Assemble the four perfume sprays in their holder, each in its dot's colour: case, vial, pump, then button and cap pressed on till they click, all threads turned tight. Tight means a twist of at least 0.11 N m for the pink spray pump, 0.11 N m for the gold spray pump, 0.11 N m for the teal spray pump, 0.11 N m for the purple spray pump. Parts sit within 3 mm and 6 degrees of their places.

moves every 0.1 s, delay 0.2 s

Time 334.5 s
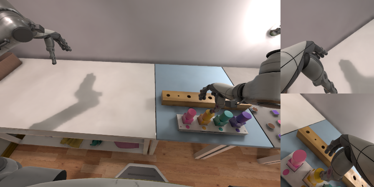C550 R580602326500600499483501599056t513514633i525586635m507587635r489544571e651511262 L404575379500600500494500400103t509510633i525388635m506387635r489387631e359558284

R503515498t500502502
hold
hold
Rt500503502
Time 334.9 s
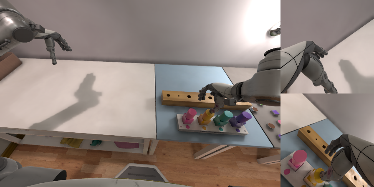C550 R579602326500600497483504598057t513513633i525586635m507587635r489544571e651511264 L404575379500600500494500400103t509510633i525388635m506387635r489387631e359559284

R504511497t500498502i500505500m500504500
R504505496t499494501i500508500m500508500
R503496496t498491500i500509500m500509500
R503484497t499491500
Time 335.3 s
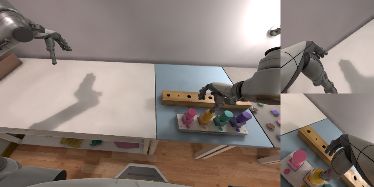C550 R579602326500600496483504598060t512512635i525589635m507589635r489544571e651511264 L404575379500600500494500400103t509510633i525388635m506387635r489387631e359559284

R502473498
R500467498t500499499
R500469498t500502499
R500475499
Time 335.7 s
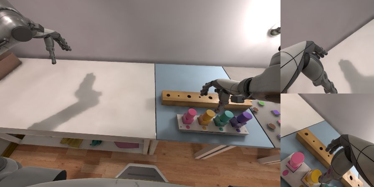C550 R580595325500600499484501599076t511504635i525596635m507596635r489544571e652511257 L403574379500600500494500400103t509510633i525388635m506387635r489387631e359558283

R500484500
hold
R501498499
hold
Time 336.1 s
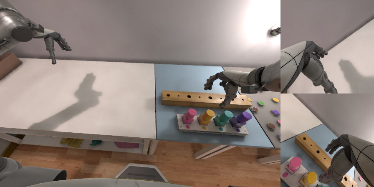C550 R580586325500600500484500599074t511506634i525596635m507596635r489544571e653510252 L404574379500600500494500400103t509510633i525388635m506387635r489387631e359558283

hold
hold
hold
hold
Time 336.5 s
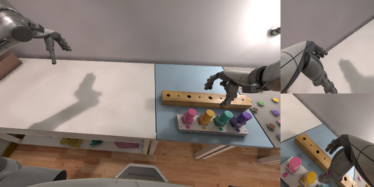C550 R580586325500600500484500599074t511506634i525596635m507596635r489544571e653510251 L404574379500600500494500400103t509510633i525388635m506387635r489387631e359558283

hold
R500500499
hold
hold
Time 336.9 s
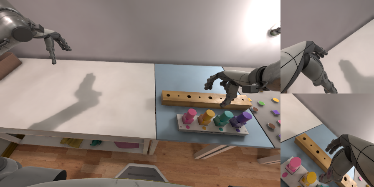C550 R580586325500600500484500599074t511506634i525596635m507596635r489544571e653510251 L404574379500600500494500400103t509510633i525388635m506387635r489387631e359558283

hold
hold
hold
hold
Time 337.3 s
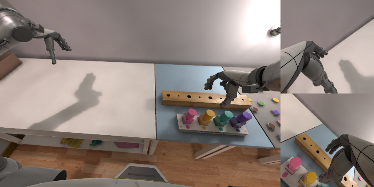C550 R580586325500600500484500599074t511506634i525596635m507596635r489544571e653510251 L404574379500600500494500400103t509510633i525388635m506387635r489387631e359558283

done
